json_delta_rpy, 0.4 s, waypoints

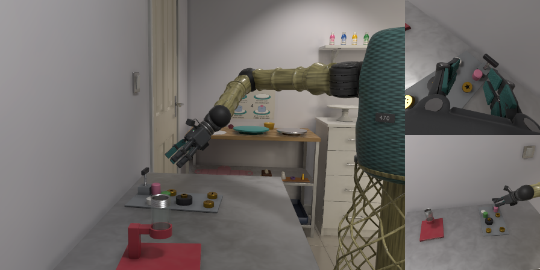R 648 -525 146, 75 -17 -64, -24 -97 -3, 63. Camera 1332 584 448, -58 -80 -16, -81 59 1

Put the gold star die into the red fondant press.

{"arm": {"position": {"x": 19.2, "y": -12.2, "z": -43.7}, "rotation": {"roll": 0.6, "pitch": 9.7, "yaw": -19.0}, "grip": 0.51}}
